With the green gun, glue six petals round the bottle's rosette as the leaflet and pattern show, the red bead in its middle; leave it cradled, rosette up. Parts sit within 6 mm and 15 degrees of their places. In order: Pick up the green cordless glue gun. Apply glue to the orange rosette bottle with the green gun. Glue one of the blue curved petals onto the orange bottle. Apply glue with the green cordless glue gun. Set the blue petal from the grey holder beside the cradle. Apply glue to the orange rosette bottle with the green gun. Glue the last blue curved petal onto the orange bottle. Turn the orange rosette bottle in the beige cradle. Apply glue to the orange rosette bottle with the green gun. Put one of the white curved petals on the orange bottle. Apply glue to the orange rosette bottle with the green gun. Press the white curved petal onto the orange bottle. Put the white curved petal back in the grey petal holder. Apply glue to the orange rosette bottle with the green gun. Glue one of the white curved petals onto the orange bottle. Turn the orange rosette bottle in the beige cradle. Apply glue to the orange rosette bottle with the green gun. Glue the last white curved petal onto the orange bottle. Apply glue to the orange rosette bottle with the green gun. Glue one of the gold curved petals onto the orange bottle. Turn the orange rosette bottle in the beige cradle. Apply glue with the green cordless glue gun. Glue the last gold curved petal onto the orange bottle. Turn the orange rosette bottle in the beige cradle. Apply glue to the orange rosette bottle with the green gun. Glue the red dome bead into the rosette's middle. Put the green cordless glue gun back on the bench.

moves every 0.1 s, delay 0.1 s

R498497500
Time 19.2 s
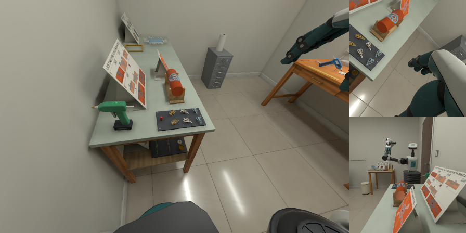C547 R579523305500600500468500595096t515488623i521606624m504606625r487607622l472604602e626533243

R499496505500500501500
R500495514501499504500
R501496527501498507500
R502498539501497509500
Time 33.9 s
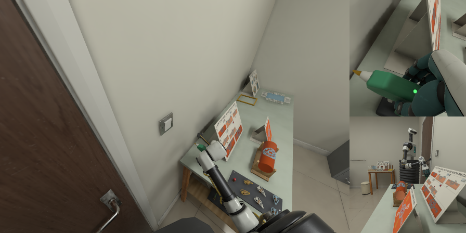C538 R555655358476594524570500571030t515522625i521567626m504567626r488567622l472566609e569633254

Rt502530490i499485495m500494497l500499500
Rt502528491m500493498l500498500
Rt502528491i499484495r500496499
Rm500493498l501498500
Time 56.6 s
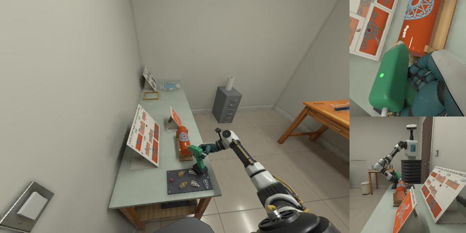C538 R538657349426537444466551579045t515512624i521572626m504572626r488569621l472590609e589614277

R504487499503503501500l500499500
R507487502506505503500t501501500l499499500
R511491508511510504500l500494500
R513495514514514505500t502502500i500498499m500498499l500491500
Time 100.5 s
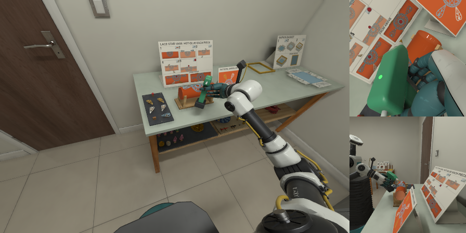C547 R550585378417538542555539574050t514507625i521572626m504573625r487570622l472570609e606592271

R503507502
R500503499t503504500
R499501499500501500500
hold
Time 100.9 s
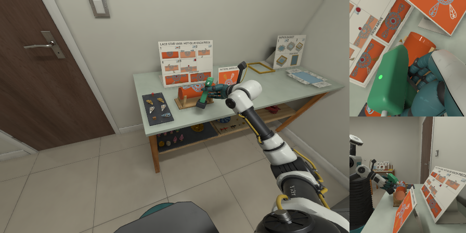C547 R553588381417537542555543572050t514507625i521572626m504573625r487570622l472570609e605593272

R499498498
hold
hold
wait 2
R501497499
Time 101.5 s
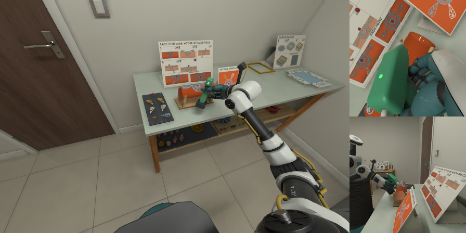C547 R553588381417537542556543571050t515508625i521572626m504573625r487570622l472570609e604593272

hold
hold
hold
R499500498
R499503498
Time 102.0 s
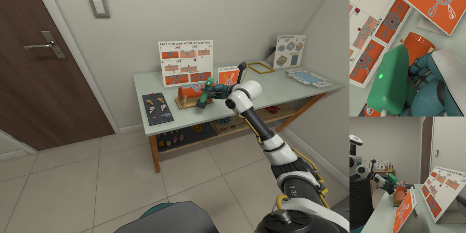C547 R553588381417537542556543571050t515508625i521572626m504573625r487570622l472570609e605593272

R499507497
R500509497499500500500
R500508497
R499505498
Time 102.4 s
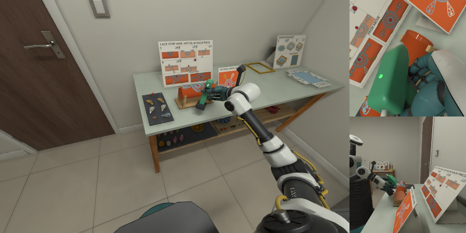C547 R553591380417538542556543571050t515508625i521572626m504573625r487570622l472570609e605594270

hold
hold
hold
Rt501505499i500497499m500498499
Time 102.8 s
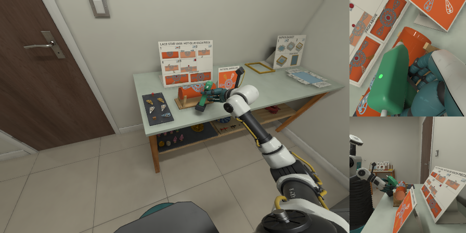C547 R553593380417538542556543571050t515508625i521572626m504573625r487570622l472570609e604595270

Rt502510499i499494499m500497499r500498500
R499497498t502513499i499493498m500496499r500497499
R498497498
R497498498t502514499i500490498m500493499r500496499l500496500
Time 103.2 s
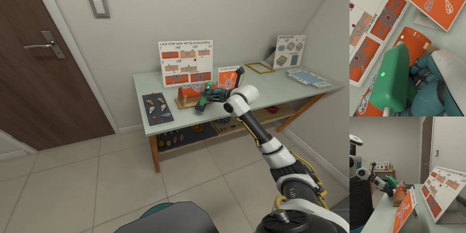C547 R553593380417538542556543571045t515511624i520570625m504571625r487569622l472570609e604595270

R496498498i500490499m500493499
R495497497501500500500m500493499l500496500
R495497497t501513499
R496498497
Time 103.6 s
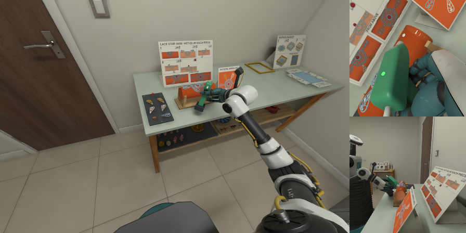C547 R552593380417537542556543571042t515512624i521568626m504569625r487568621l472565609e603596270

R496498498
R496497498
R495497497
R496497497
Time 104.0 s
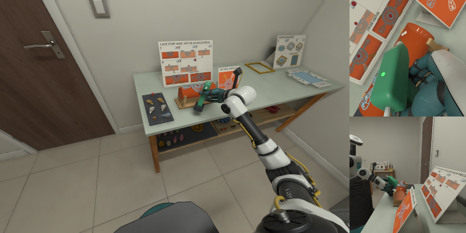C547 R550593379417537542556543571042t515512624i521568626m504569625r487568621l472565609e602598270

R496498497
R496498497
R495497497
R495497498
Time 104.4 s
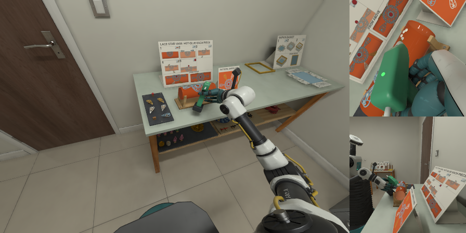C547 R549593379417537542556543571042t515512624i521568626m504569625r487568621l472565609e601599270

R495497498
R496497498
R497497497
hold
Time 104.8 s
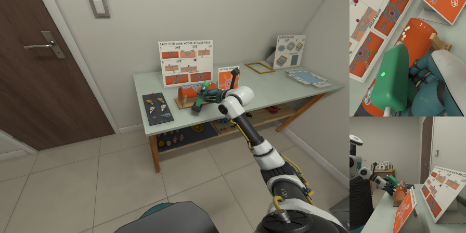C547 R547593378417537542556542571042t515512624i521568626m504569625r487568621l472565609e599601271

R499498498
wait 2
R499497499t501507500i500496499m500497499r500499500
R499496499t500501500i500499500m500499500r500499500
R499492498t500498500i500502500m500502500r500502500l500502500
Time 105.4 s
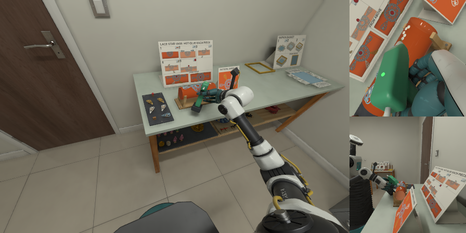C547 R547593378417537542556543571043t514511624i521569626m504569625r487568622l472565609e599601271

R499489496t501496500i500504500m500504500r500504500l500505500
R503487495501503498500
R510488496501508496500t501500500
R520492499502514493500
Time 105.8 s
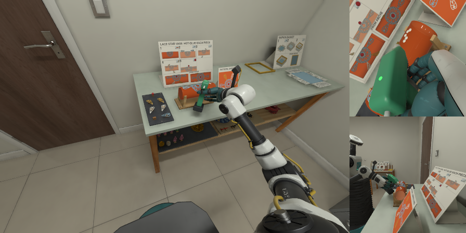C547 R548590377419538545558541570053t514506624i521574626m503575626r486573622l472569609e600599271

R529498501503518491500t501501500
R533502503505521490500r501499499
R536504503506522490500m500498499
R537505503507523491500r501498499
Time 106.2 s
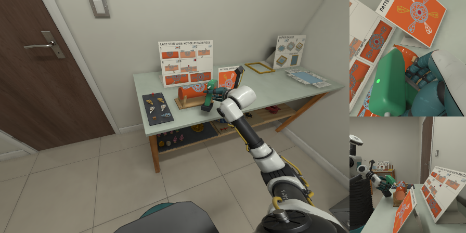C547 R560590379438544565578530555053t514506624i521574626m504575626r487574622l472570609e599601270

R538506503507523491500t502501500i500498499
R537506504508523491500t502502500
R535507504508523491500
R531509503508520491500t500507500i500497500m501499500r501500500l500501500
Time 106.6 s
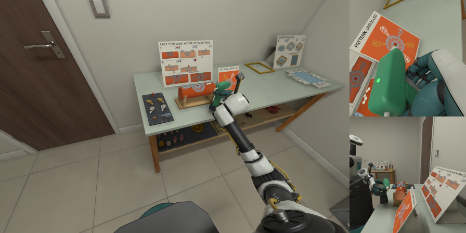C547 R577593381467543584594515530052t515506624i521573625m503574625r487573621l472570609e593608268

R525511502507516492500i500498500
R516513501505511495500
R508513500502506498500t500504500
R502510499501502499500r500500501l500499500
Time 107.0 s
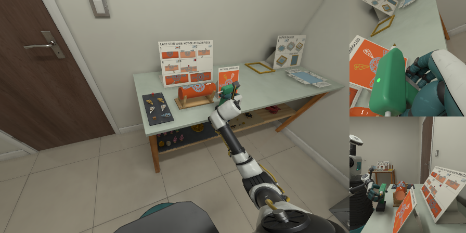C547 R586598383487538592599505512050t514509624i521573625m504575625r488574621l472571609e587614266

R500506498t500502500i500499500m500499500r500500501
Rt499500500m499500500r499500500l501500500
Rt500497500i500501500m500501500r500501499l500502500
R499499499t500495500i500503500m500504500r500504499l500504500
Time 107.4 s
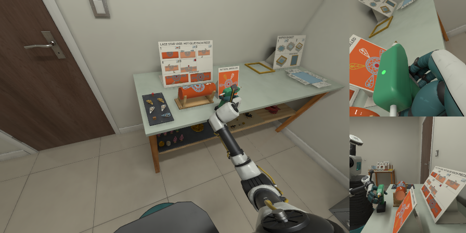C547 R587601383488537592599504511049t514510624i521573625m504575625r487574622l472570609e586615265

Rt500493500i500506500m500506500r500506500l499506500
Rt500486500i500517500m500515500r500516500l500522499
Rt501487500m500513500
Rl501513498
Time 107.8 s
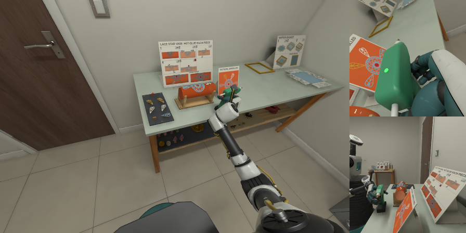C547 R587601383488537592599504511077t514496624i521588626m504588626r487588622l472591609e586615265

hold
Rr500501500
R500497497t501502500
R500496493t501503500
R501495488t501503500
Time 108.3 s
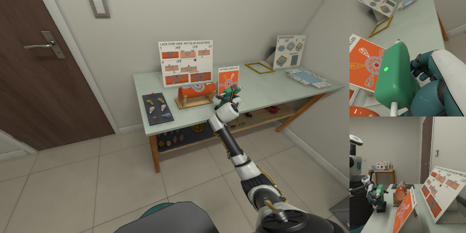C547 R587601383488537592599504511083t515493624i521591625m504591625r487591621l472593608e586615265

R502492481t500503500
R503489476t500506500
R502486477
R501487483
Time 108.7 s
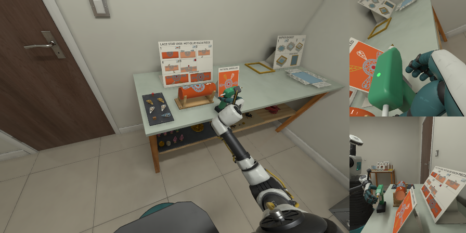C547 R588599376489537592599504511078t515498624i521591625m504591625r487591621l472593608e593612260

R500491491
Rt499501500
hold
hold
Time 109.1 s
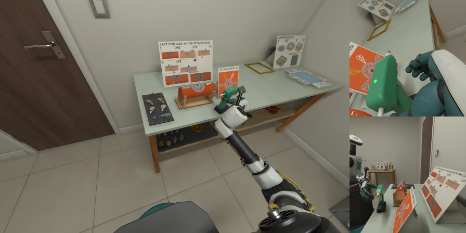C547 R588596372488538592599504511074t515502624i521591625m504591625r487591621l472593608e599608258

hold
hold
hold
R500497499
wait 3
Ri500501500m500499500
Rt500497500i498505500m500487497r500493500l500498501
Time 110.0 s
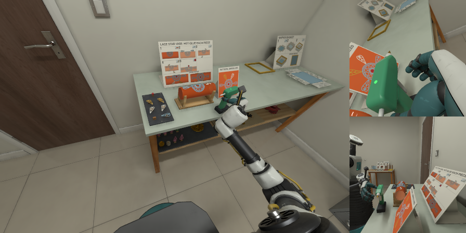C547 R588596372488538592599504511074t515502624i521591625m504591625r487591621l472593608e599608258

Rt500491500i496510500m500465482r501469490l502480503
Rt500488499i495512498m501459463r502451467l506454491
Rt500489499i496508498m502469455r502460450l507448465
Rr502481460l504469451
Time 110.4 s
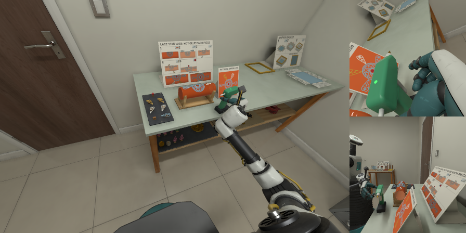C547 R588596372488538592599504511069t515492624i516602625m505551598r489549600l477557606e599608258

Rl500492464
Ri500503499m501499496l499503484
Rr500500498l500501496
R497498498499500500500t500514501i500490501m500500499r500500496l501500498
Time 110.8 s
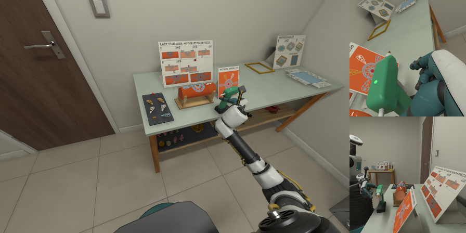C547 R588596372488538592599504511071t515488623i515604624m506544575r490540570l478539561e599608258

R490497496495499499500t501516500i500488501l501500499
R479495492490496497500t501514499i500488500
R466494488482492494500t500509493i500489490
R455493484475487490500t500511486i500487484
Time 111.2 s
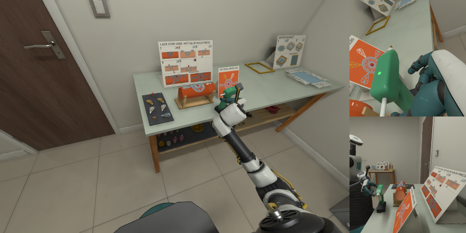C547 R583595370486546588599503514048t516504623i515590625m506544575r490540566l479539560e596610260

R448492482472481487500t500510485i501489484
R444493482472475485500t501511489i501491491
R439496483475468483500t500505498i501496499m500500499l500500499
R435499486480462482500t500500499i500497500l500500499
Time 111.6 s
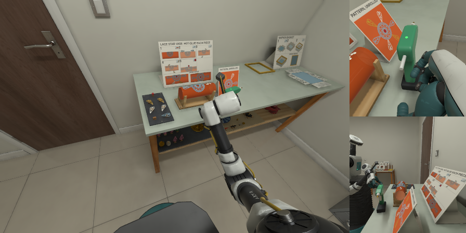C547 R562595363477577559591496541027t516518608i516575608m506544575r490540566l479539560e572618272

R430502489485458482500t500502499i500497499
R430505492489455482500t501513495i502488494m500500498r500501498l500500499
R430509495490452481500t501503499i500499500m500500501r500501500l500500501
R432513498491451479500m500500501l500500501
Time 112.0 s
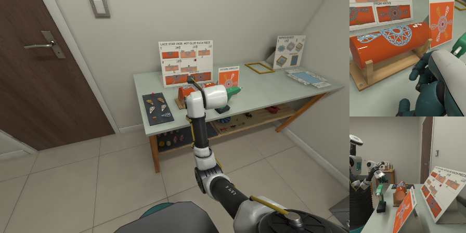C547 R535597358474593526552491585015t516525606i518567605m506544573r490540565l479539559e544620278

R433518502493452479500i499506502r500500501
R436523503495454480500t500498500
R447527504498463484500
R461526504500474489500
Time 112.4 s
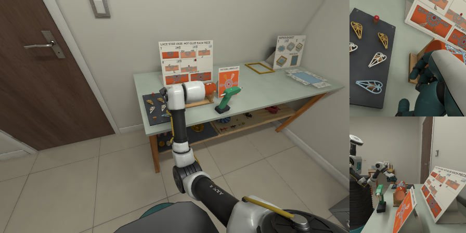C547 R510605359492600505488494599022t517521606i517573607m506544574r490540566l479539560e522616278

R478521502500485494500
R491513500500493498500
hold
hold
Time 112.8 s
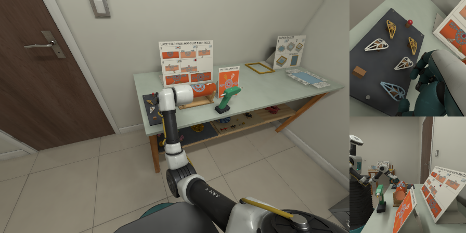C547 R502613360498600503469497595022t517521606i517573607m506544574r490540566l479539560e516615275

hold
hold
R499502500501501499500
R499507500t500501500
R499512499500501498500t500502500i500498500m500500499r500500499l500500499
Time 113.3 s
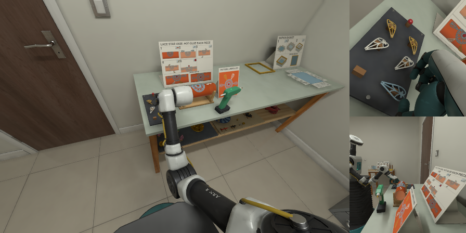C547 R502614360499600504469496595022t517521606i517573607m506544574r490540566l479539560e516616275

R500514499i500497500m501500500r499500500l501500500
R500512499t500502500m500500499r500500499l500500499
R500508499500500499500t499500500i500500501m500500501r500500501l500500501
Rt500502500i500498500m500500499r500500499l500500499
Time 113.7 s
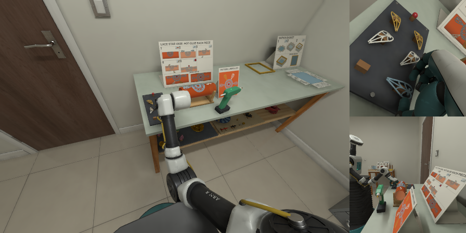C547 R503620360501600503470497595018t517523606i517570608m506544574r490540565l478539559e517617272

R499500499t500499500i500499500m500500501r500500501l501500500
Rt501500500i500500499
Rt501504500i501495500l500500501
hold
Rt500504500
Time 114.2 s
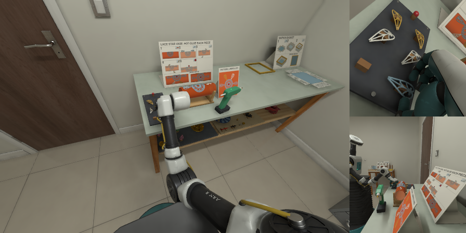C547 R503621360501600503470497595017t517524606i517569607m506544574r490540566l479539559e517617272

Rt500503500i500495500
Rt500499500i500499500
Rt500500499i500498499m500500498r500500498l501500498
Rt500501499i500498499m500500497r500500497
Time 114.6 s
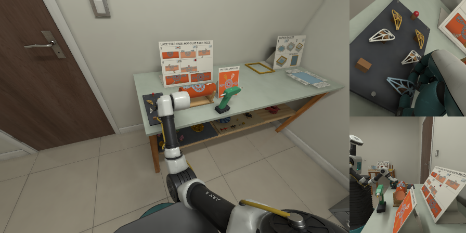C547 R503621360501600503470497595010t517528607i518563608m506544575r490540566l478539560e517617271

Rm500500497r500500497l501500497
Rt500504501i500496501m500500502r500500501l500500501
Rt500504501i500496501
Rt500504500i500496500m500500502
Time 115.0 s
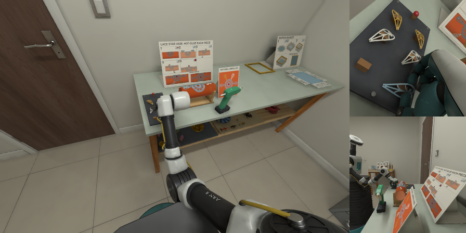C547 R503621360501600503470497595008t517529606i518561607m506543572r490540564l479539558e516617272

Rt500504500i501495500r500500501
Rt500499500i501495500
Ri501495500
Rt500501499i500499499
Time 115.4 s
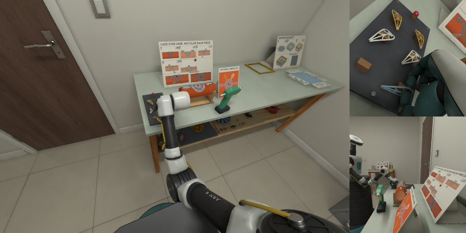C547 R503621360501600503470497595002t517532607i519556608m506543574r490540566l479539559e516618272

Rt500503498i500499498m500500498r500500498l500500498
Rt500504498i500498498m500500497r500500497
Rt500503499m500500497r500500497l501500497
Rm500500497r500500497l501501498
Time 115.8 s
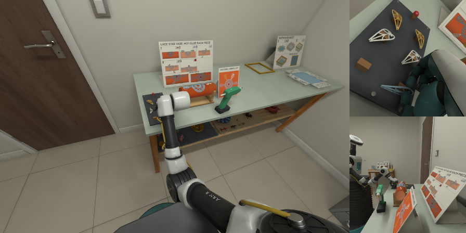C547 R503621360501600503470497595002t517533606i519556608m506544572r490540564l478539558e517618272

Rm500500497r500501498l500501498
Rr500501498
hold
R500497498t500501499i500499499r499500500
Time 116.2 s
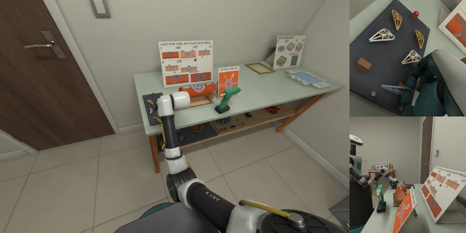C547 R503621360501600503470497595001t517533607i519556608m507544569r490541561l479540555e516618272

R500496497t500499500i500501500m500500501r500499501l501500501
R500495497t500497500i500502500
Rt500498500
Rt500501500
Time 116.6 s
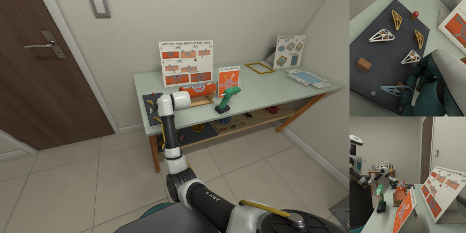C547 R503620360501600503470497595003t517532607i518557608m507544569r490540562l479540556e516617271

Rt500503500i500497500m500500505r500500504l500499503
Rt500505500i500495500
Rt500505500i500499500l500499503
hold
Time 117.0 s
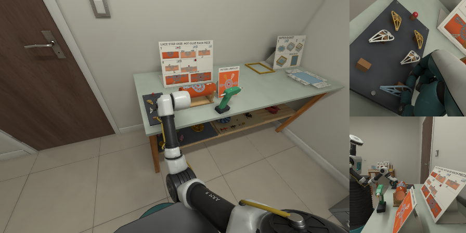C547 R503619360501600504470497595001t517534607i518556609m507543573r490540565l479539558e516617272

Rt500499499i500498498
Rt501500498i501496498m500500498r500500499l500500499
Rt500500499m500500497r500500497l500500498
Rm500500497l501500497
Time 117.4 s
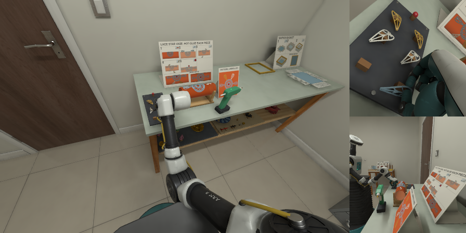C547 R503620360501600503470497595000t518535606i519555607m507543574r490540566l479539560e516617272

Rt500501500i500498500m500500497r500500497
Rm500500497r500501498l500501498
hold
Rt500502500i500499500r499501499l500501499
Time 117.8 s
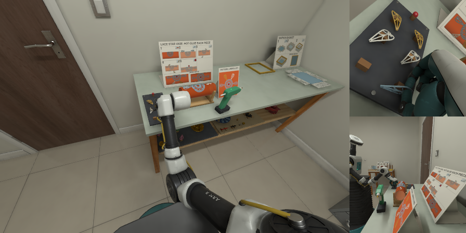C547 R503620360501600503470497595000t518536606i519552607m507544570r490540562l479539556e516617272

Rt500502499
Ri500498499l500500499
Rt500502499r500500499
hold
